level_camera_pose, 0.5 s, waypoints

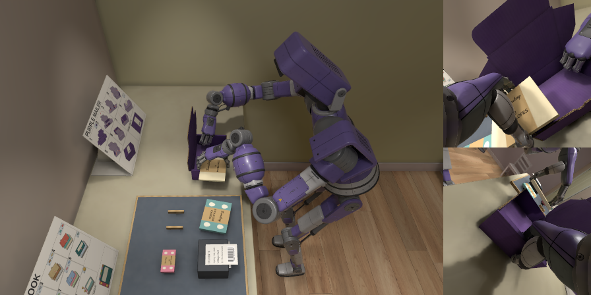R -64 1182 1119, -28 96 0, -1 0 -100, 4, tips 15 41 123, 22 60 124, 4 60 125, -13 59 121. L -20 1095 896, -2 100 1, 100 2 -9, 96, tips 15 13 122, 21 -112 120, 4 -110 123, -13 -110 121. Base. Camera 2048, 1 74 67, 100 -1 0
R484796530472596500499500400004t500500500i500500500m500500500r500500500 L495774474498600501600502491096t500500500i500500500m500500500r500500500 B500500500

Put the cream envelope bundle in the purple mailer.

R484796530472596500499500400000t503525488i498486494m500495499r500496498 L497773424498600501598502481094t498497501i500499500m500502500r500502501
